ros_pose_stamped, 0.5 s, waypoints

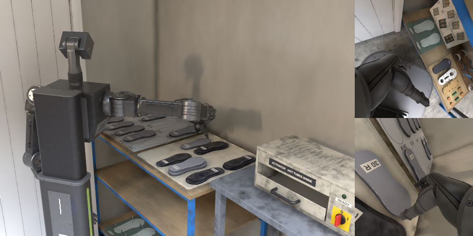R 486 -484 894, 27 -20 -94, 60 80 0, 50, tips 13 -3 105, 13 82 106, 5 37 63, -8 34 55, -18 33 50. L 155 10 470, -3 -88 -48, -53 -39 75, 81, tips 13 10 103, 18 -89 104, 3 -90 105, -10 -90 102, -24 -88 86. Base. Camera -1580 -991 1804, 89 28 -36, 30 -95 0
right_pose: {position: {x: 0.4863, y: -0.4839, z: 0.8944}, orientation: {x: 0.310, y: 0.935, z: -0.055, w: 0.164}}
right_gripper: {position: 0.0499}
right_thumb: {thumb_x: 0.0129, thumb_y: -0.0033, thumb_z: 0.1048}
right_index: {index_x: 0.0126, index_y: 0.0818, index_z: 0.1056}
right_middle: {middle_x: 0.0054, middle_y: 0.0366, middle_z: 0.0626}
right_ring: {ring_x: -0.0083, ring_y: 0.0340, ring_z: 0.0552}
right_little: {little_x: -0.0182, little_y: 0.0327, little_z: 0.0505}
left_pose: {position: {x: 0.1550, y: 0.0104, z: 0.4704}, orientation: {x: 0.825, y: -0.245, z: 0.128, w: 0.493}}
left_gripper: {position: 0.0806}
left_thumb: {thumb_x: 0.0127, thumb_y: 0.0104, thumb_z: 0.1033}
left_index: {index_x: 0.0177, index_y: -0.0890, index_z: 0.1043}
left_middle: {middle_x: 0.0034, middle_y: -0.0895, middle_z: 0.1052}
left_ring: {ring_x: -0.0105, ring_y: -0.0901, ring_z: 0.1021}
left_little: {little_x: -0.0236, little_y: -0.0879, little_z: 0.0857}
base: {forward: 0.0000, left: 0.0000, turn_left: 0.000}

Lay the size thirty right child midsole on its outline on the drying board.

right_pose: {position: {x: 0.4477, y: -0.4643, z: 0.8752}, orientation: {x: 0.325, y: 0.930, z: -0.057, w: 0.163}}
right_gripper: {position: 0.0500}
right_thumb: {thumb_x: 0.0130, thumb_y: -0.0035, thumb_z: 0.1047}
right_index: {index_x: 0.0126, index_y: 0.0820, index_z: 0.1056}
right_middle: {middle_x: 0.0056, middle_y: 0.0366, middle_z: 0.0623}
right_little: {little_x: -0.0181, little_y: 0.0327, little_z: 0.0506}
left_pose: {position: {x: 0.1546, y: 0.0105, z: 0.4706}, orientation: {x: 0.825, y: -0.245, z: 0.129, w: 0.493}}
left_thumb: {thumb_x: 0.0126, thumb_y: 0.0103, thumb_z: 0.1033}
left_ring: {ring_x: -0.0106, ring_y: -0.0901, ring_z: 0.1021}
left_little: {little_x: -0.0237, little_y: -0.0879, little_z: 0.0857}
